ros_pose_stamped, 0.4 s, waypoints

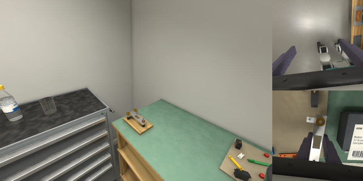R -301 -682 80, 0 0 -100, -99 12 0, 30. L 409 163 319, 0 0 -100, 0 -100 0, 128. Base. Head -40 25. Camera 141 -59 560, 70 -58 -42, -64 -77 0
right_pose: {position: {x: -0.3008, y: -0.6817, z: 0.0801}, orientation: {x: 0.664, y: -0.748, z: -0.001, w: 0.000}}
right_gripper: {position: 0.0296}
left_pose: {position: {x: 0.4094, y: 0.1634, z: 0.3187}, orientation: {x: -1.000, y: -0.001, z: 0.000, w: 0.000}}
left_gripper: {position: 0.1280}
base: {forward: 0.0000, left: 0.0000, turn_left: 0.000}
head: {pan: -0.696, tilt: 0.437}

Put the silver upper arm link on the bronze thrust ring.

right_pose: {position: {x: -0.3007, y: -0.6820, z: 0.1007}, orientation: {x: 0.667, y: -0.745, z: 0.000, w: -0.002}}
right_gripper: {position: 0.0005}
left_pose: {position: {x: 0.4092, y: 0.1633, z: 0.3192}, orientation: {x: -1.000, y: -0.001, z: 0.000, w: 0.000}}
base: {forward: 0.0005, left: 0.0000, turn_left: 0.000}
